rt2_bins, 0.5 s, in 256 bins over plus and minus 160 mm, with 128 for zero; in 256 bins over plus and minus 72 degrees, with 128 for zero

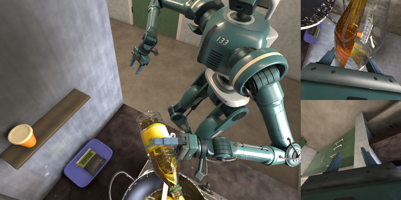R 414 -240 154, 43 -2 -90, -31 93 -17, 60. L 453 339 335, 96 -27 2, 0 6 100, 81. Camera 544 565 896, -17 -59 -79, -97 26 2

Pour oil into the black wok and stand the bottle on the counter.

0 128 128 128 128 128 128 115 128 129 128 142 129 128 85
